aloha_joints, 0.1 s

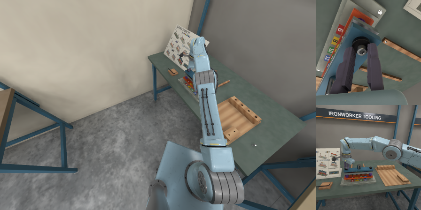R joints -22 71 -22 26 -6 93 70, 769 228 150, 11 4 -99, 99 9 12, 20. Torso joints 582. Camera 5 210 700, 51 20 -84, 36 -93 0
[-0.388, 1.239, -0.386, 0.458, -0.106, 1.619, 1.218, 0.27, 0.582]

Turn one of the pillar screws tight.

[-0.379, 1.242, -0.323, 0.441, -0.170, 1.626, 0.792, 0.27, 0.582]
